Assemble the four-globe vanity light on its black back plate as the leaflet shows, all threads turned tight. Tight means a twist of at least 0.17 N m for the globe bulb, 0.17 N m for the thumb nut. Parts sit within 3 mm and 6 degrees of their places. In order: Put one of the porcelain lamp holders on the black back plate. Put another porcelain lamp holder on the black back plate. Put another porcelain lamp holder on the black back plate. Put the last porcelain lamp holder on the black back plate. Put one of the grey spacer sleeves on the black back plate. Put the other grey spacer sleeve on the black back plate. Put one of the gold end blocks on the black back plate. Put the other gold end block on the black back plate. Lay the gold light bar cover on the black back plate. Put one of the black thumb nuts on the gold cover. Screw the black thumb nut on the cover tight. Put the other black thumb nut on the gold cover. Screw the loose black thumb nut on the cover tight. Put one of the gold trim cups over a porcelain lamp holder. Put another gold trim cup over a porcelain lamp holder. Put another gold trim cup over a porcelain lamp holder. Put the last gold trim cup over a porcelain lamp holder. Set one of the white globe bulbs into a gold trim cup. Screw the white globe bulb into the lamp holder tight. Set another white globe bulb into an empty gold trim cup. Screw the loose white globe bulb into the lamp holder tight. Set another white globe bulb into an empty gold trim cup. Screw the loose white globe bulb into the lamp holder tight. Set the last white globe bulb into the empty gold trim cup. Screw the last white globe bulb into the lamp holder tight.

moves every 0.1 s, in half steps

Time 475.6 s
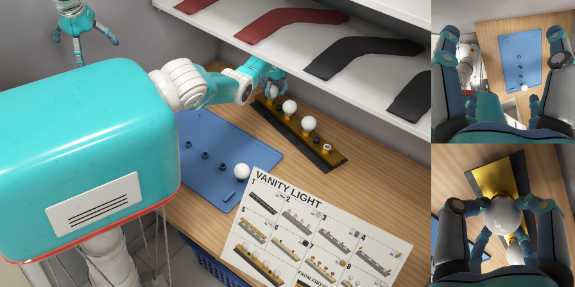C547 R556765567500600501589501453044t500470623i529500623m500528622r471500623e518714504 L422663484499593536503464593126t500573623i573500623m500427623r427500623e367593423

R500498500500498500500
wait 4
Rt500508497i487501496m500488496r512501496
Rt500502499i497500499m500497499r503500499
Rt500499500i501500500m500501500r499500500
Rt500498500i502500500m500502500r498500500
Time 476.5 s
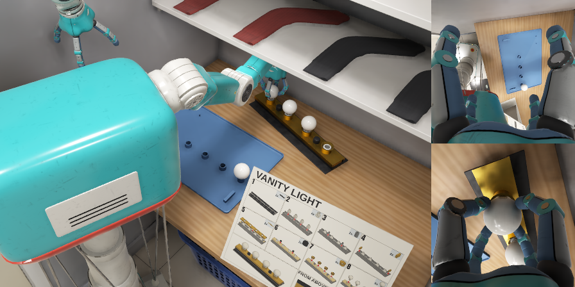C547 R556765567500600501589500455047t500469623i531500623m500529623r470500623e518714504 L422663484499593536503464593126t500573623i573500623m500427623r427500623e367593423

Rt500497500i503500500m500503500r497500500
Rt500494500i506500500m500506500r494500500
Rt500495500m500507500r494500500
hold
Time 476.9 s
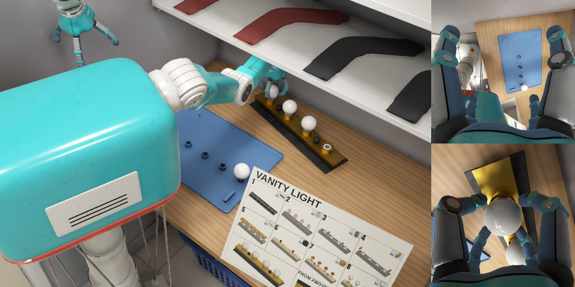C547 R556765567500600501589500455058t500463623i536500623m500535623r464500623e518714504 L422663484499593536503464593126t500573623i573500623m500427623r427500623e367593423

hold
Ri501500500
R502494499
R499484498503500496500
R496474500504502491500
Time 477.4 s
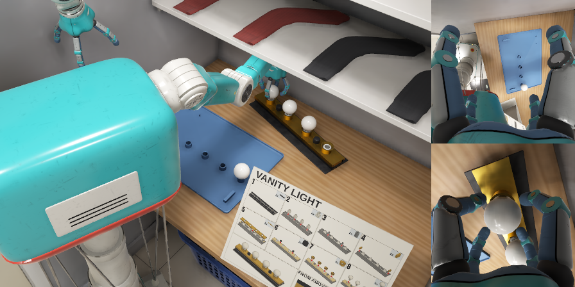C547 R556764567501600502589500455061t500463623i537500623m500537623r463500623e517715503 L422663484499593536503464593126t500573623i573500623m500427623r427500623e367593423

R488470500507506487500
R477470495510510481500
R450482480514512476500
R423494465516514475500
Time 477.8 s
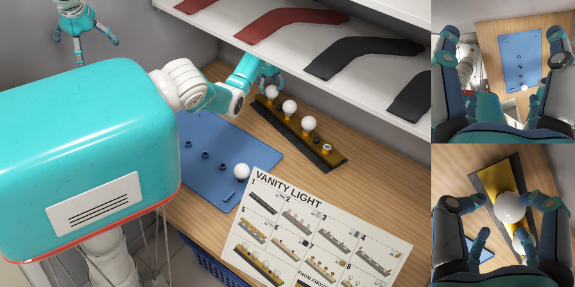C547 R550759565515598509585492449061t500463623i537500623m500537623r463500623e510725497 L423663484499593536503464593126t500573623i573500623m500427623r427500623e367593423

R409496459512516477500
R401496457511518483500
R400498459508518489500
R399498458503518496500
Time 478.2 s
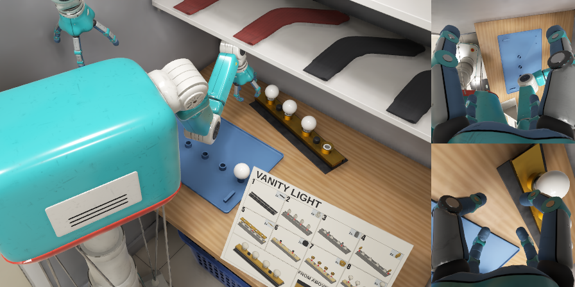C547 R529759556529595515576486437061t500463623i537500623m500537623r463500623e493738484 L422663484499593536503464593126t500573623i573500623m500427623r427500623e367593423

R402496456497518504500e438518470
R407498448491520509500e444512474
R425498434488522516500e419504481
R442496420487522521500e376488491
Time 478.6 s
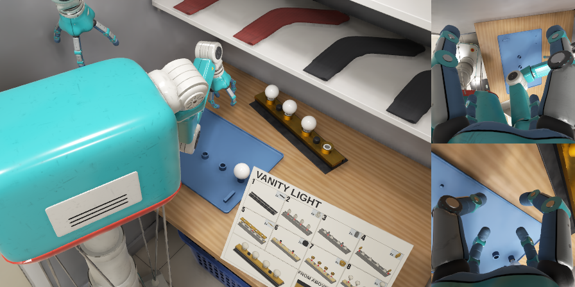C547 R510759544524597506567488427061t500463623i537500623m500537623r463500623e477741478 L423663484499593536503464593126t500573623i573500623m500427623r427500623e367593423

R476498408488522523500e375476498
R503500402490522519500e405472502
R521502418493518513500e446482502
R524502441495512507500e477490504
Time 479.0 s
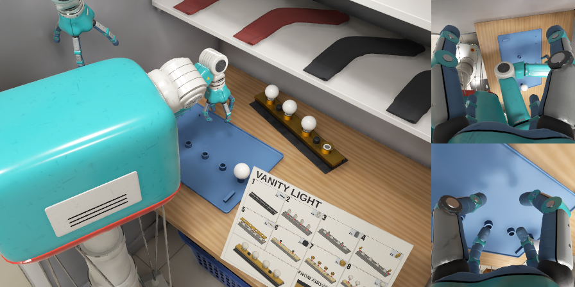C547 R508759525510599497556492418061t500463623i537500623m500537623r463500623e456736478 L422663484499593536503464593126t500573623i573500623m500427623r427500623e367593423

R516500471497506504500e493496504
hold
hold
hold
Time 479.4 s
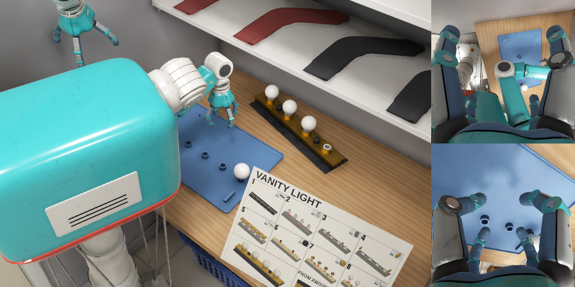C547 R510760521508600496554492416061t500463623i537500623m500537623r463500623e455735479 L422663484499593536503464593126t500573623i573500623m500427623r427500623e367593423

hold
R503496496
R508498489500504500500
R516498475501510502500e498498501
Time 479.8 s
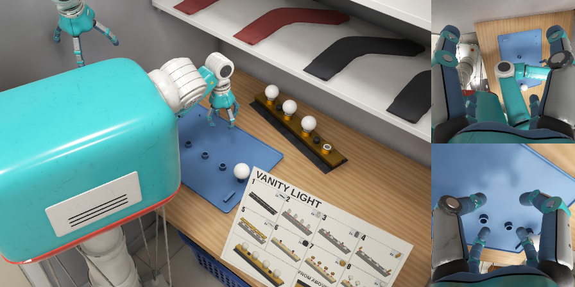C547 R511760520508600496552492415061t500463623i537500623m500537623r463500623e456735478 L422663484499593536503464593126t500573623i573500623m500427623r427500623e367593423

R529498450502516503500e493496504
R537500427503522505500e493494508
R536500409501526506500e494492510
R529498399499528507500e495490516
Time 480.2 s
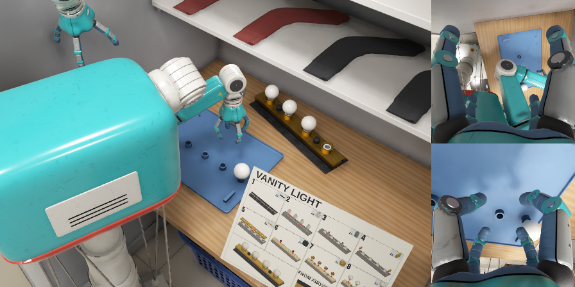C547 R519760503503600496537495407061t500463623i537500623m500537623r463500623e454734480 L422663484499593536503464593126t500573623i573500623m500427623r427500623e367593423

R524500395499528507500e499492519
R521500393498526505500e507492521
R513500399498522505500e511494519
R507500409499520503500e512496518
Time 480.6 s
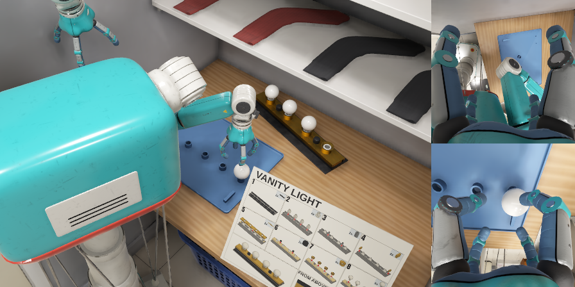C547 R522761480498600496519497402061t500463623i537500623m500537623r463500623e456733484 L422663484499593536503464593126t500573623i573500623m500427623r427500623e367593423

R503502435501514502500e511496519
R500504459500510500500e506494519
R499502482e502494512
R500500496e500496504
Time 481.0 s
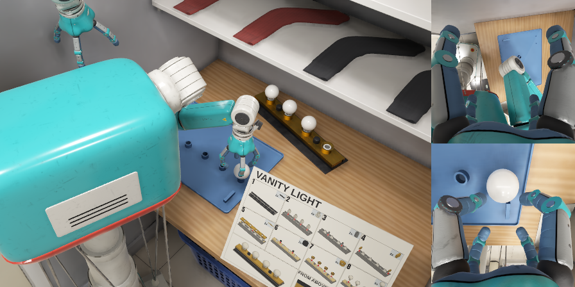C547 R523762473498600497513497401061t500463623i537500623m500537623r463500623e457731488 L422663484499593536503464593126t500573623i573500623m500427623r427500623e367593423

hold
hold
R503500501
R505504504
R509516511502500499500
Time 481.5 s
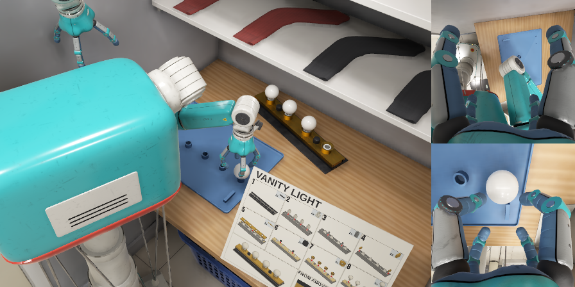C547 R523763473497600496513497401061t500463623i537500623m500537623r463500623e457731488 L422663484499593536503464593126t500573623i573500623m500427623r427500623e367593423

R511530517505500497500
R512540514505500497500
R511542512503498498500
R508534510
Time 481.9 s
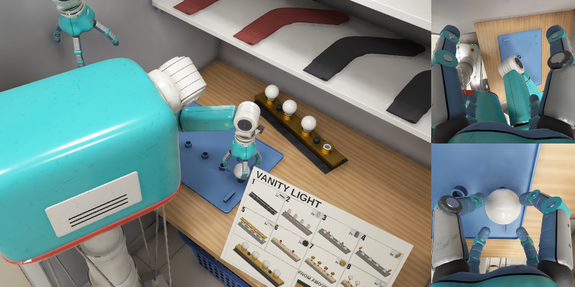C547 R526771477499600499514499401061t500463623i537500623m500537623r463500623e456731488 L422663484499593536503464593126t500573623i573500623m500427623r427500623e367593423

R504522503502500499500
R503510501
hold
hold
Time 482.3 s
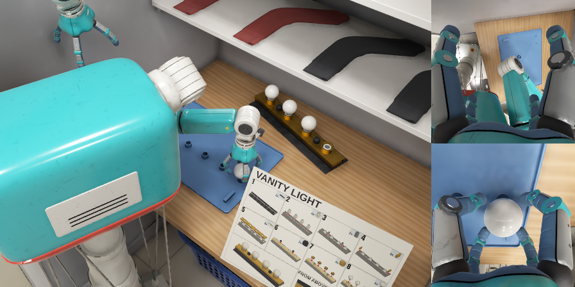C547 R526774478499600500514500401061t500463623i537500623m500537623r463500623e456731487 L422663484499593536503464593126t500573623i573500623m500427623r427500623e367593423

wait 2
R500498500t500503500i497500500m500497500r503500500
R499498503i495500499m500495500r505500500
Ri497500500m500498500r503500500
Rt500504499i494500499m500495499r506500499
